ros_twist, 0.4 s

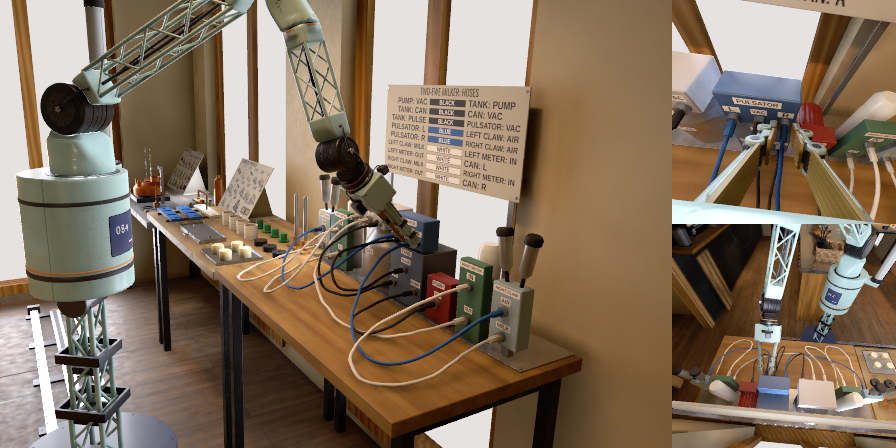R 957 64 230, 56 41 -72, 59 -81 0, 28. Base. Camera 947 -1481 639, -12 96 -24, 99 13 2

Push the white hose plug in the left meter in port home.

twist: {linear: {x: -0.080, y: -0.035, z: 0.054}, angular: {x: 0.00, y: 0.00, z: 0.00}}
gripper: {position: 0.068}
cmd_vel: {linear: {x: 0.000, y: 0.000}, angular: {z: 0.000}}
